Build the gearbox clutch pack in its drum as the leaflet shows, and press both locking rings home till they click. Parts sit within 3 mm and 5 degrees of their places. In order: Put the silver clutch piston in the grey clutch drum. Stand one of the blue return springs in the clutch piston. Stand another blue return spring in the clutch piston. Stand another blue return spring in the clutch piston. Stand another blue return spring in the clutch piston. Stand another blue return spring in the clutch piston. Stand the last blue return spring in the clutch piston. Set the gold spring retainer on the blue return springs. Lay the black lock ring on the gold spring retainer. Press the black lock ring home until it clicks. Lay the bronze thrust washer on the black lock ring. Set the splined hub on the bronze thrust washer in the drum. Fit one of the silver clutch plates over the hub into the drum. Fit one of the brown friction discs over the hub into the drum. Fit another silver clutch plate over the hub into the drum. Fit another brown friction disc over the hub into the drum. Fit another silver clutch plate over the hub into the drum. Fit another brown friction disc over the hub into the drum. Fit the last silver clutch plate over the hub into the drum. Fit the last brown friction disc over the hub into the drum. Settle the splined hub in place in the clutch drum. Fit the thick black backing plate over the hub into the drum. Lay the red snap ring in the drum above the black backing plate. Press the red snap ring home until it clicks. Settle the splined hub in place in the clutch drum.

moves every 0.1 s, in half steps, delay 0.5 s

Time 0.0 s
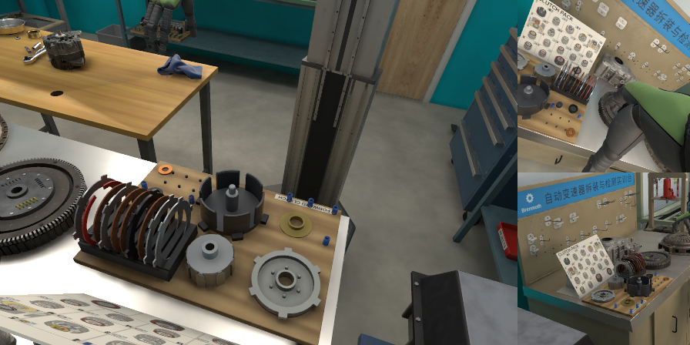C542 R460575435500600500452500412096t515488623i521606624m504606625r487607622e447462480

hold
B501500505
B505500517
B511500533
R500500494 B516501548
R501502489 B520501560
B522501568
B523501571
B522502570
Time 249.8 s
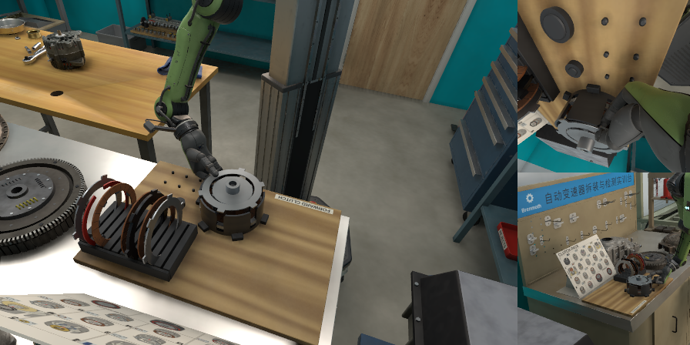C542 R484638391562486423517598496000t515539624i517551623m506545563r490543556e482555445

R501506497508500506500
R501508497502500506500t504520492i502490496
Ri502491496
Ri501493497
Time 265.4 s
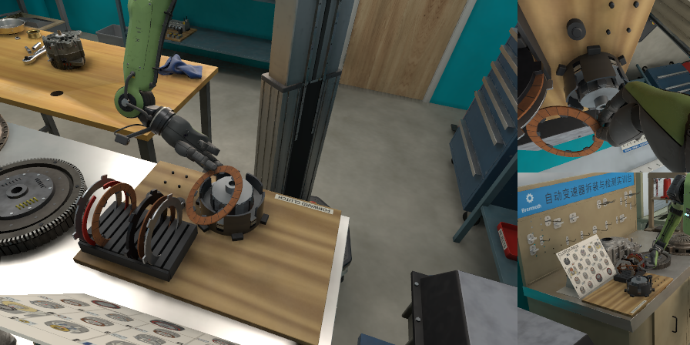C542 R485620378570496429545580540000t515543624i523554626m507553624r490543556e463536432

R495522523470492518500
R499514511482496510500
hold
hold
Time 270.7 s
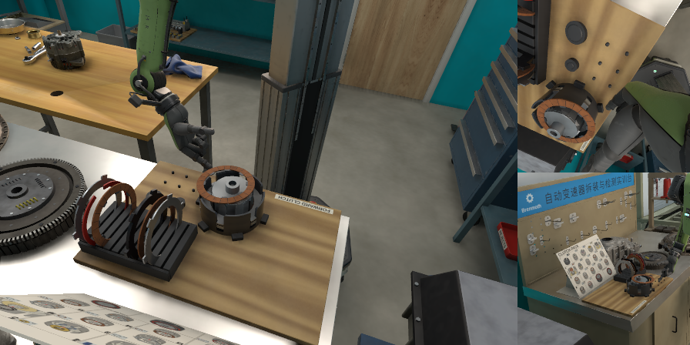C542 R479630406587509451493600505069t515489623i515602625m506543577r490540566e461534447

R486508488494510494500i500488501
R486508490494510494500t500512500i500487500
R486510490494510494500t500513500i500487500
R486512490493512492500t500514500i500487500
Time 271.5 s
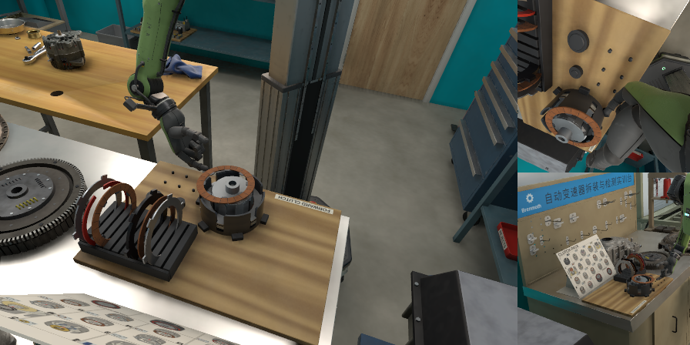C542 R476632403583502445498600500045t515506624i515589625m506543574r490540566e464540448

R518518498493516483500t500503499i500495499m500500499
R521514493494510489500t500501500i500497500m500501500
R519510488496506493500t500503499i500496499m500501500
R520508483496502495500t501511497i502489497m500500498r500500498
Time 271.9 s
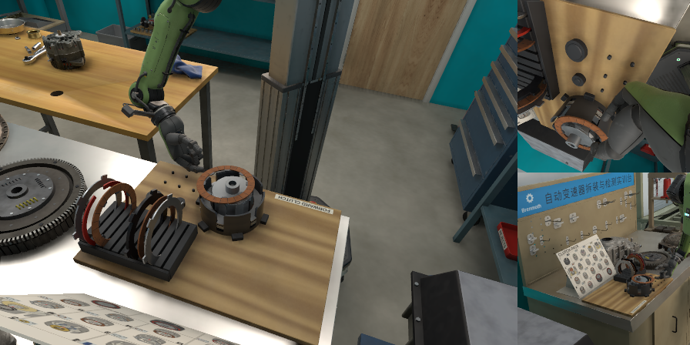C542 R473635401576491435507600494022t515521625i515573625m506543574r490540566e471550447

R519504481497500497500t500501500i500499500m500499500r500499500
R515502483495500497500t501507499i501494499m500500499r500500499
R509500489t499496502i498506502m500500502r500500501
Rt500504499i500496499m500501500r500501500
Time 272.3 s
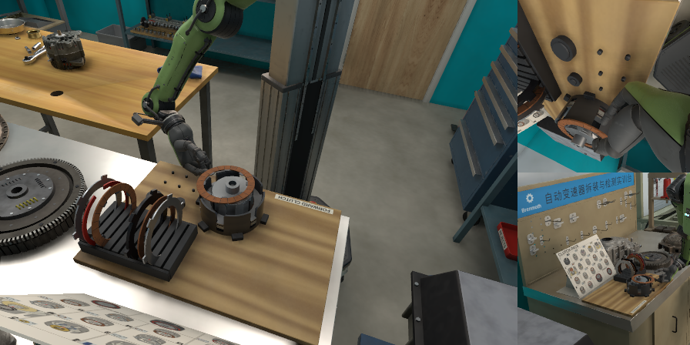C542 R477638399566478428518598487014t515526624i515565625m506544574r490540566e483564443

Rt499496501i499506501m500500501r500500501
hold
Rt500501501i500500501
Rt500504501
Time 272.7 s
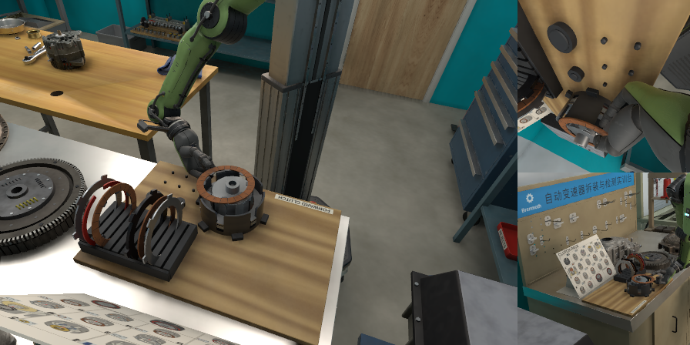C542 R480638396566475429520597484004t516532623i516560624m506543573r490540565e485565442

R502500499t500505500
Rt500505500i500496500
Rt500505500i500496500
Rt500504500i500496500
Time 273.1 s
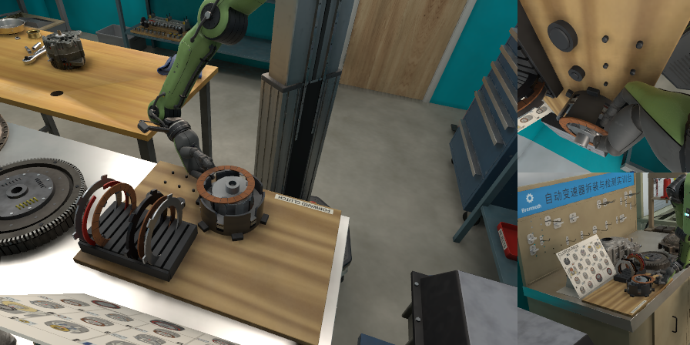C542 R480638396566475429520597484009t515530624i516564625m506544574r490540566e485566442

Rt500505500i501495500
Rt500505500i501495500
Rt499500500i501495500
Rt500503499i500498499
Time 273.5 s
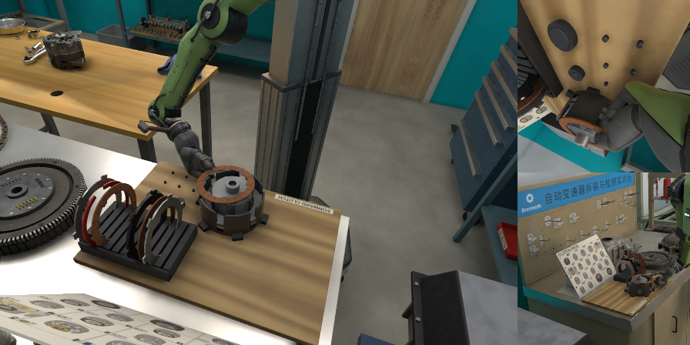C542 R481638396566475429520597484001t515535624i516559625m506544574r490540566e485566442

Rt501508497i501494497m500500499r500500499
Rt501513496i501491496m500500497r500500497
Ri501490496
Rt501512496m500500497r500500497
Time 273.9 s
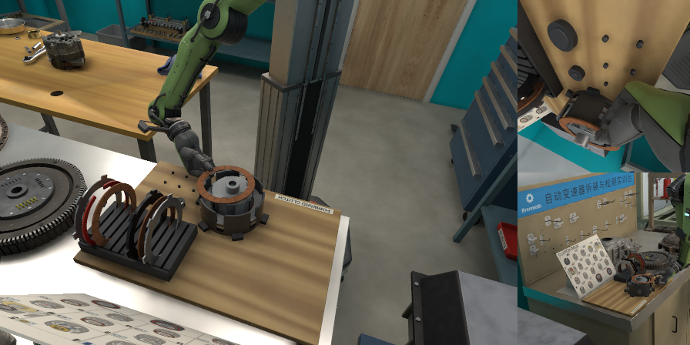C542 R481638396566475429520597484000t515539625i517555626m506544574r490540566e485566442

Rm500500497r500500497
Rm500500497
Rm500500497r500500497
R500498500
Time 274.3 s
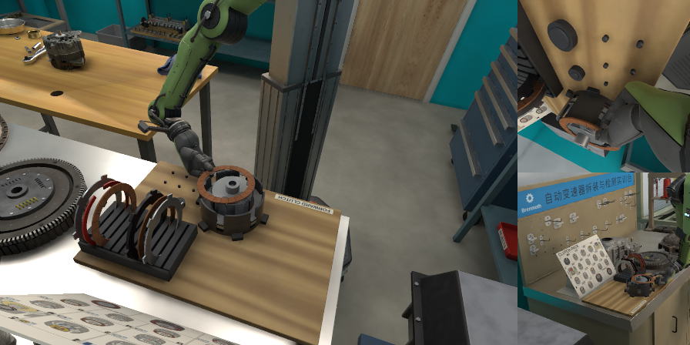C542 R481638396566475429520597484000t515540625i516554625m506544572r490540564e485565442

R498492492504496499500m500500497r500501497
R495484485506494498500
R496478480508492498500
R500478481509492495500m500500497r500501498
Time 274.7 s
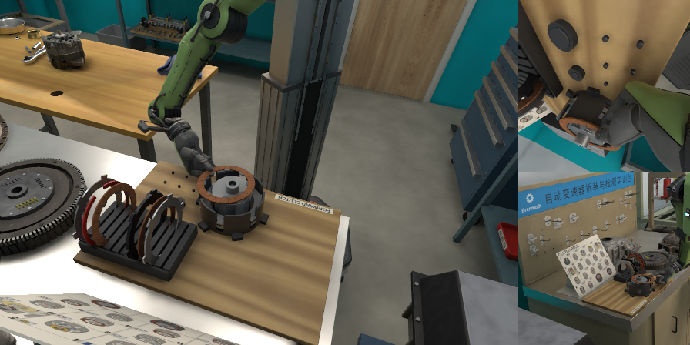C542 R481638396566475429520597484000t515540625i516554625m506544569r490540561e485565442

R509476481513492496500
R515478481515492495500
R520478483515492495500
R523482486513494496500
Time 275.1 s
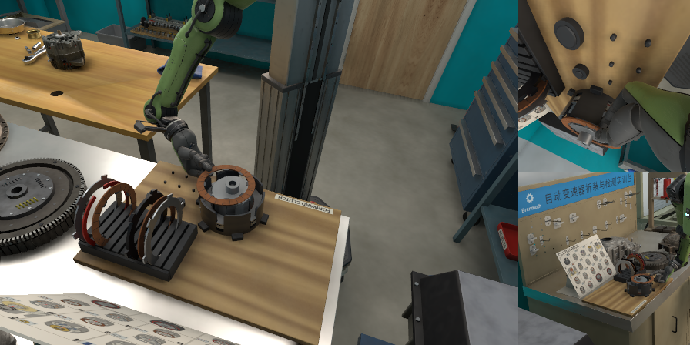C542 R480636394568476430521597487000t515540624i516554625m506544566r490541558e482563442

R517488493510496497500
hold
hold
hold
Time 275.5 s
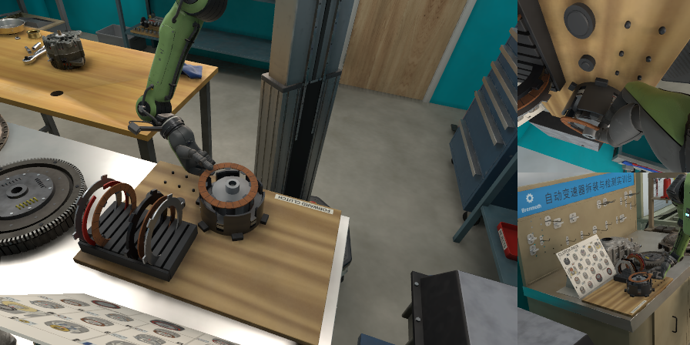C542 R482632390571481432525597499000t515540624i516554625m506544563r490542556e474554443

R500496500
R500484500e502486499
R500470500e503470501
R503464501e503466501
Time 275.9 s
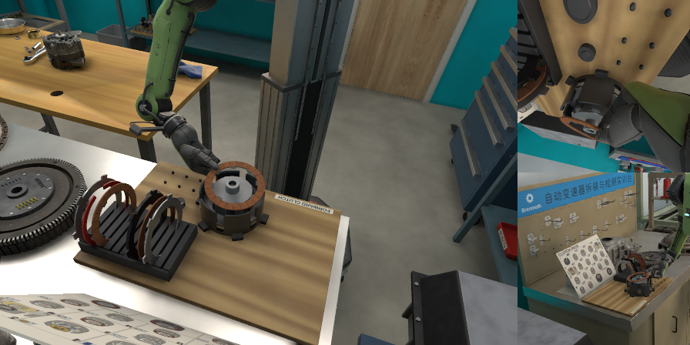C542 R485630388573483433527596505000t515540624i516554625m506544563r490542556e470549443

R503474501e501476502
hold
hold
hold
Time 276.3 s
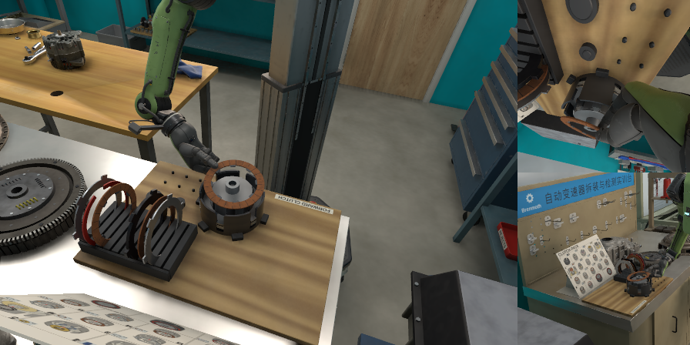C542 R484627388572483433526596505000t515540624i516554625m506544563r490542556e470546443

hold
hold
R501510502499500509500
R499522503499502515500
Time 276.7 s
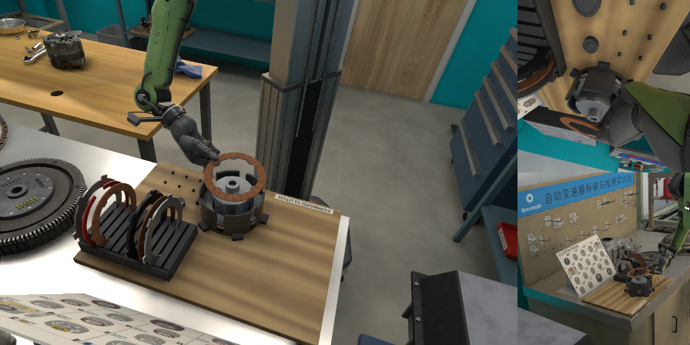C542 R485624388572483433526596505000t515540624i516554625m506544563r490542556e470542443

R499528504499504517500
R502526506500504515500
R504522505501504510500
R501516504501504504500
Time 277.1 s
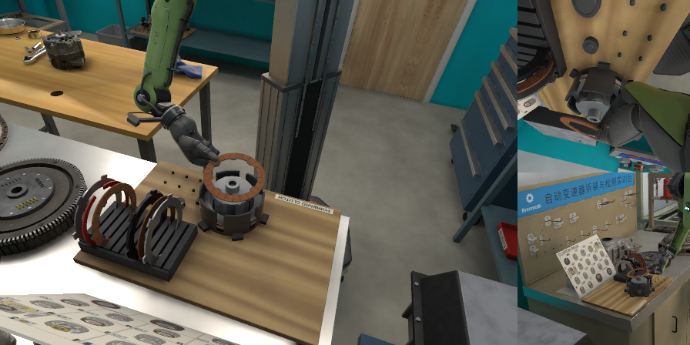C542 R484624388573484433526596505000t515540624i516554625m506544563r490542556e470542443

R501512504501504502500
R499508504500504500500
R497504505
R497502505
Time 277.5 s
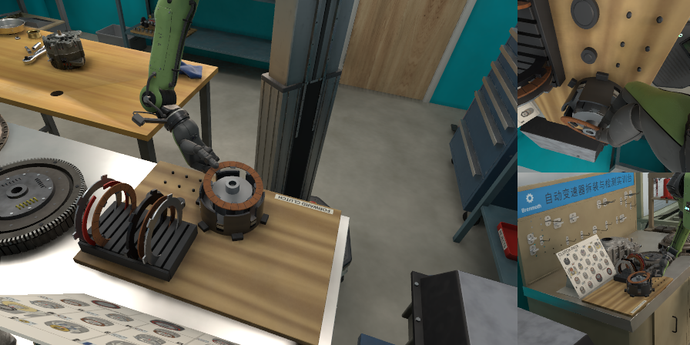C542 R484630389572492431515599504000t515540624i516554625m506544563r490542556e470543445

R497502505
hold
hold
R495500506499500498500
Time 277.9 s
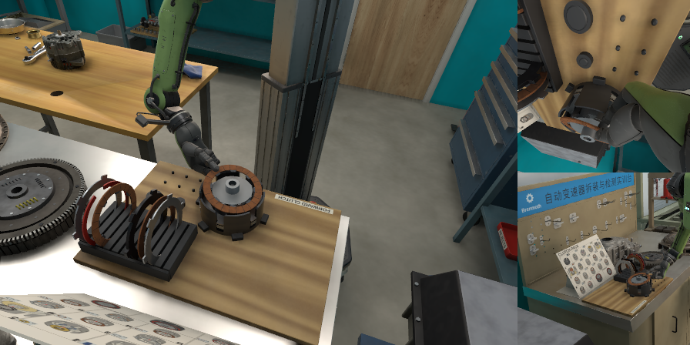C542 R484632390570493429514599504000t515540624i516554625m506544563r490542556e472545446

R495502506497502499500
R496506508495504497500
R497508509494504495500
R497510509492506494500
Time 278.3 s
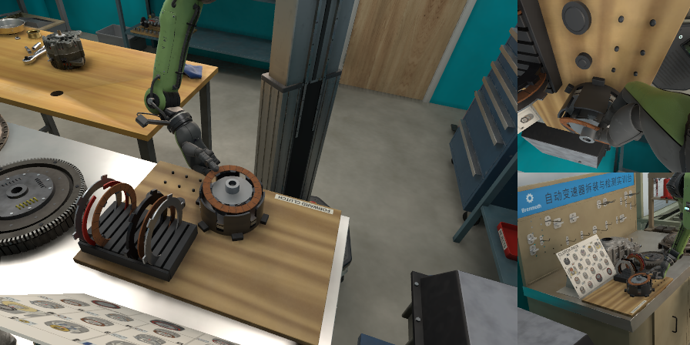C542 R484633390570493429514599504000t515540624i516554625m506544563r490542556e472545446

R499512509492506494500
R499512511492508494500
R501512510494508494500
R501510510494506495500
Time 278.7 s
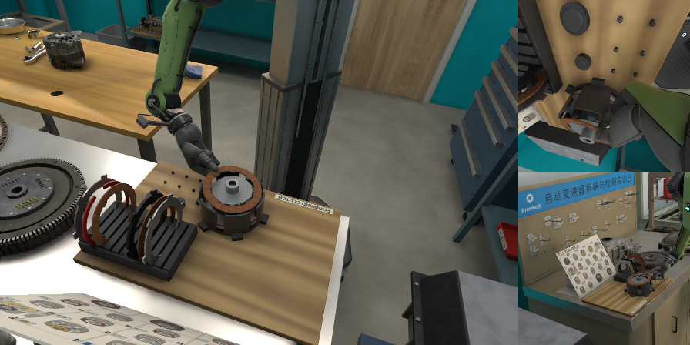C542 R484634391568489428516599500000t515541624i516554625m506544563r490542556e475548446

R501510510495506497500t503511496m500501499r500501500
hold
R500502506499502498500
R500500506
